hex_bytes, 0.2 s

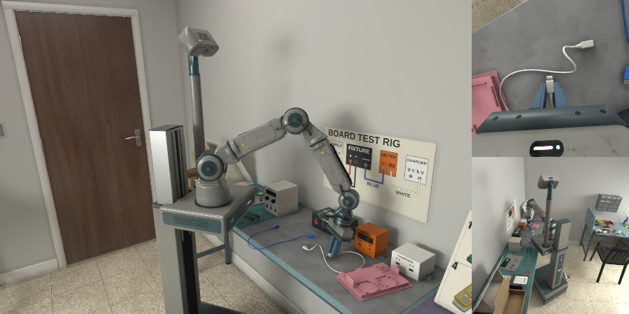R 345 680 1067, -25 97 -4, -16 -1 99, 15. Base. Camera 701, -1 26 97, 100 4 0

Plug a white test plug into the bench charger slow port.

8477E36BF7F080085CEF1800800803
